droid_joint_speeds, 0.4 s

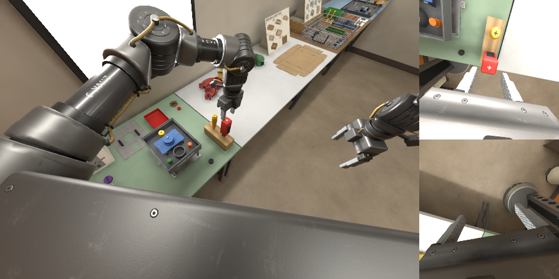R joints 115 64 -122 118 -77 5 -125, 419 -441 1126, 0 0 -100, -100 6 0, 110. L joints 98 -8 -113 66 -71 17 36, 568 -13 1090, 0 0 -100, 78 -62 0, 54. Torso joints 914. Base. Camera 117 7 1595, 51 8 -86, 15 -99 0

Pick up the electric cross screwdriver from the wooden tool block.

[0.00, 0.02, 0.00, -0.01, 0.00, 0.00, -0.03, 0.00, -0.05, -0.04, -0.02, -0.05, 0.02, -0.03, -0.01, 0.51, 0.000, 0.000, 0.000, 0.000]
